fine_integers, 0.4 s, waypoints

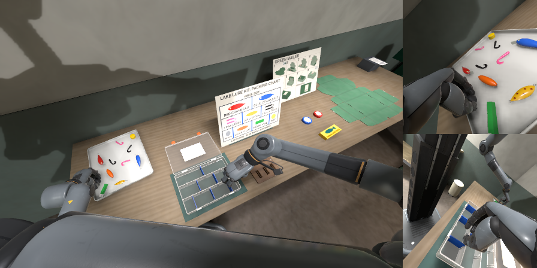R 335 -105 107, -6 5 -100, -50 86 7, 14, tips 16 32 123, 25 63 125, 6 62 124, -13 40 66. L 295 537 21, 4 2 -100, -87 -50 -4, 14, tips 17 -32 124, 25 -62 125, 6 -62 124, -13 -40 63. Base. Head 6 54. Camera 122 7 729, 58 6 -81, 10 -99 0
33463,-10471,10685,8073,-29914,-928,1380,1642,3196,12322,2491,6257,12490,560,6196,12447,-1309,4005,6636,29477,53742,2125,-26894,15558,-328,1362,1659,-3156,12365,2484,-6183,12474,560,-6153,12421,-1319,-4029,6269,0,0,0,1049,9462

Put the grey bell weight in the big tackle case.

33691,-11554,10973,8071,-29910,-924,2695,1643,2296,12322,2591,7057,12490,560,7096,12447,-1314,4021,6637,29483,53771,2415,-26886,15553,-326,0,1752,-4119,12121,2485,-5689,12356,560,-5763,12257,-1321,-4028,5875,6,-6,4,1049,9458
